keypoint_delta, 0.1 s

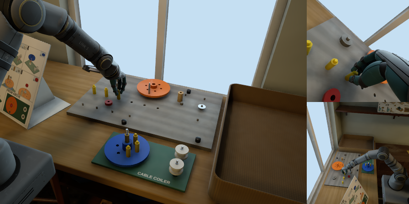R -114 562 887, -1 100 0, 50 0 86, 7, tips 13 29 105, 20 50 106, 5 48 105. Base. Camera 613, 2 56 83, 100 -4 0

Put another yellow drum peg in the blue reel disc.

R502463497503501505496501493t501508498i499496499m500495498
